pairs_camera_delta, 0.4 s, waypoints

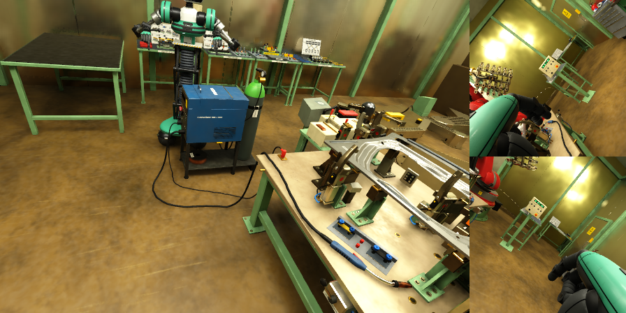R -682 -871 1923, 1 100 10, 31 9 -95, 50, tips 15 2 124, 15 91 125, 6 43 75, -10 40 66, -22 39 60. L -150 -858 1981, 10 99 7, 0 -7 100, 82, tips 15 1 125, 24 -95 126, 6 -96 126, -10 -40 66, -22 -39 59. Base. Camera 1631, 15 -82 -55

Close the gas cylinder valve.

R: position x=+0 y=+0 z=+0 grip=+1 thumb thumb_x=+0 thumb_y=+0 thumb_z=+0 index index_x=+0 index_y=+0 index_z=+0 middle middle_x=+0 middle_y=+0 middle_z=-1 ring ring_x=+0 ring_y=+0 ring_z=+0 little little_x=+0 little_y=+0 little_z=+0 | L: position x=-120 y=-17 z=+46 rotation rx=-1.3 ry=+1.5 rz=+17.0 grip=-1 index index_x=+0 index_y=+0 index_z=+0 middle middle_x=+0 middle_y=+0 middle_z=+0 ring ring_x=+0 ring_y=+0 ring_z=+0 little little_x=+0 little_y=+0 little_z=+0 | base forward=+0 left=+0 turn_left=+0.0
